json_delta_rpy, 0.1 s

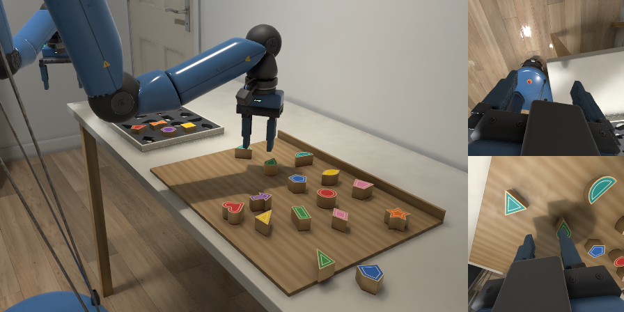R 465 -323 73, 0 1 -100, 52 -85 -1, 43. L 355 447 68, 0 0 -100, 87 -50 0, 94. Base. Camera -227 -974 462, 63 66 -41, 73 -68 2

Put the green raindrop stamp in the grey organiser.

{"right": {"position": {"x": 1.4, "y": -9.4, "z": -2.4}, "rotation": {"roll": -0.1, "pitch": 0.1, "yaw": -1.0}}}
